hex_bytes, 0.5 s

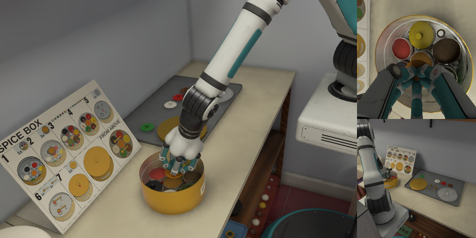R -62 601 700, -33 92 19, 36 31 -88, 9, tips 0 -13 147, 11 -3 146, 7 10 146, -7 11 146, -14 -3 146. Base. Camera 708, -5 53 85, 100 9 0

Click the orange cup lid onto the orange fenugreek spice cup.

828831A0C800800800FFF80680F7F58008008007F48067F8800800800800800800800800800
